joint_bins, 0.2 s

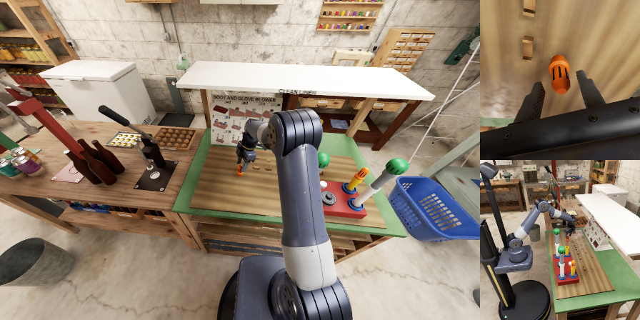R joints -18 51 67 16 66 71, 553 217 83, -13 23 -97, -87 -49 0, 49. Torso joints 518. Base. Camera 21 163 703, 68 8 -73, 11 -99 0

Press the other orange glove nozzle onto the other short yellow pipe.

127 133 130 129 121 127 113 128 128 128 128
